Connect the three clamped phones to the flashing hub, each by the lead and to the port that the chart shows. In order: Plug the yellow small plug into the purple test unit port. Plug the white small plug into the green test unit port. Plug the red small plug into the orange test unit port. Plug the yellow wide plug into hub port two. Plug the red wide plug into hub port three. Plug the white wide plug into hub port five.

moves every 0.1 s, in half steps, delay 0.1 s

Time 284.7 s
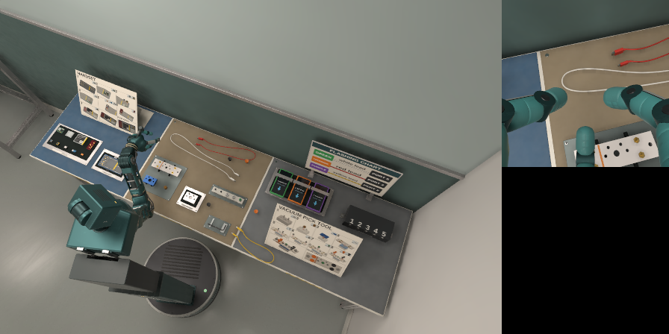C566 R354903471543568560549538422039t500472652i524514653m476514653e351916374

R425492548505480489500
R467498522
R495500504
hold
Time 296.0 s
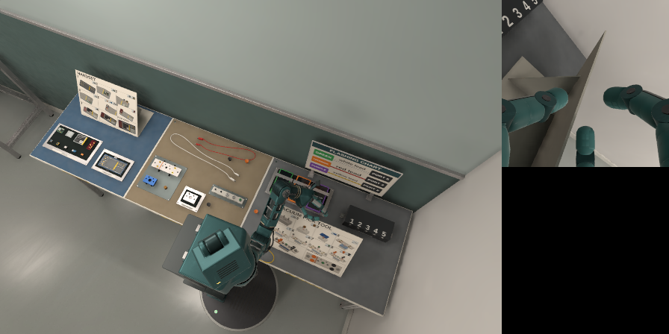C566 R566890359570546445466454418035t500474652i523513653m477513653e496888326

R488542478t500505498i493496497m507496497
R493526489t500512495i486492493m514492493
R497518493t500517492i479488488m521488488
R498510499t500522488i474485481m527485481
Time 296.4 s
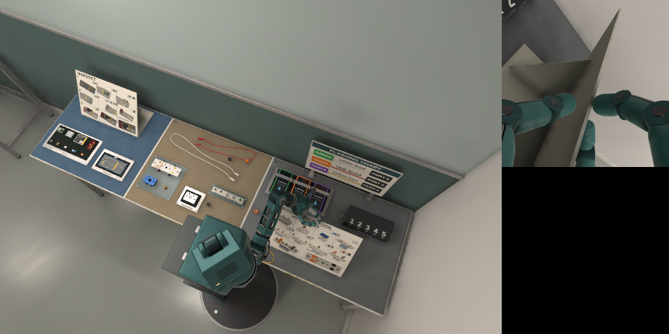C566 R563899354570546446466454418010t500485649i511506648m489506648e491892318

R500504500t500519488i478487482m523487481
Rt500520488i477487481m524486480
Rt500520488
hold
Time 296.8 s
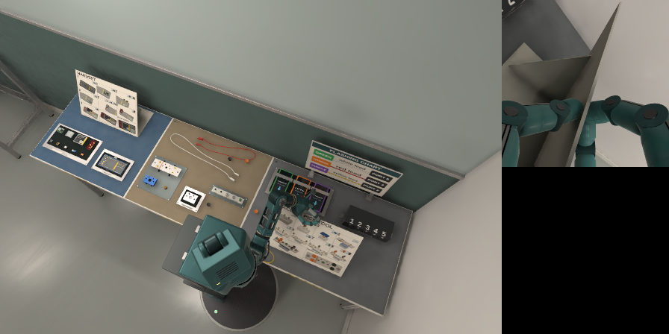C566 R563899354570546445466454418000t500489647i505503645m494503646e491893317

Rt500521487i477487481m524486480
hold
hold
R496496491502502501500i476486480
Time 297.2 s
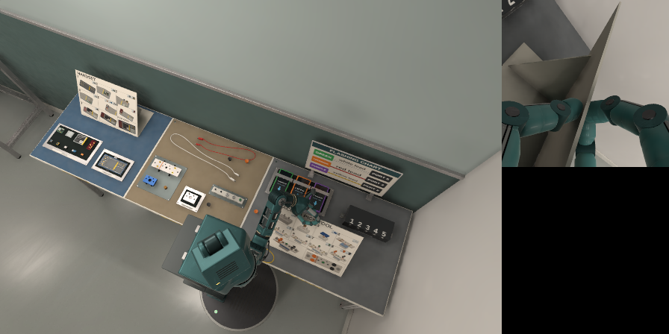C566 R563899354570545445466454418000t500489648i505503646m494503646e491893317

R492488479502506501500m525486479
R488478471500510500500t500522486i476486479m525486478
R488474467500512500500
R500468469500508500500t500522486
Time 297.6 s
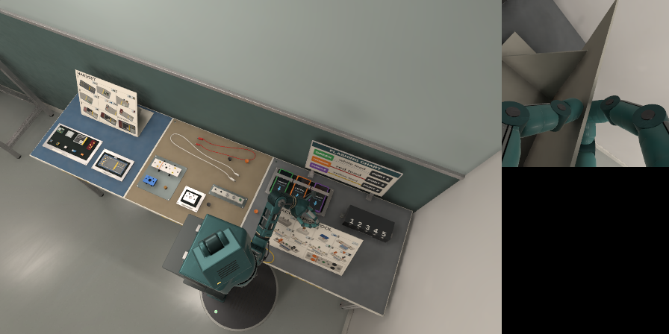C566 R561897349567546442462454420000t500489648i505503646m495503647e490893316

R520468472500506500500
R550478470
R577490463
R592496458
